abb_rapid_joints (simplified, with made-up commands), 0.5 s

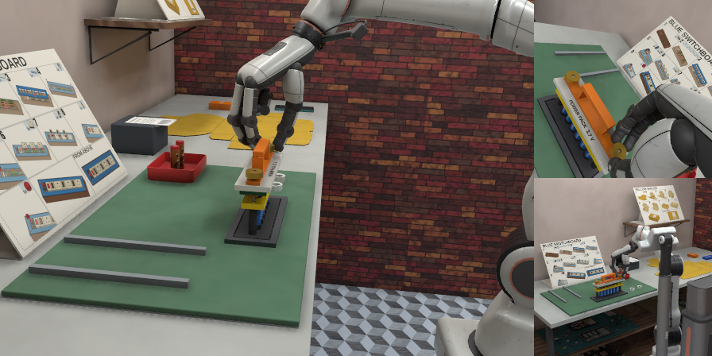R joints 21 -7 92 5 85 -79, 542 -64 131, 0 0 -100, 88 48 0, 19, tips 21 46 176, 34 86 178, 9 86 177, -14 57 92, -30 56 83. Torso joints 196. Base. Camera 439 895 368, 10 -95 -30, -99 -12 4
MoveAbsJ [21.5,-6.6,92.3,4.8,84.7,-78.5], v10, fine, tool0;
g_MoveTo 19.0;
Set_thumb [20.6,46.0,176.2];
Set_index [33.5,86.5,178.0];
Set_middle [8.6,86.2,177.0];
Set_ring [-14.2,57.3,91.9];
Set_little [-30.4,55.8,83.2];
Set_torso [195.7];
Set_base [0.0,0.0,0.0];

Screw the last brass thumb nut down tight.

MoveAbsJ [11.1,-14.8,100.0,-15.9,68.1,-23.6], v200, fine, tool0;
g_MoveTo 2.5;
Set_thumb [23.6,61.7,171.8];
Set_index [32.7,80.1,175.8];
Set_middle [8.7,80.6,174.6];
Set_ring [-14.0,58.2,83.9];
Set_little [-29.9,57.6,76.2];
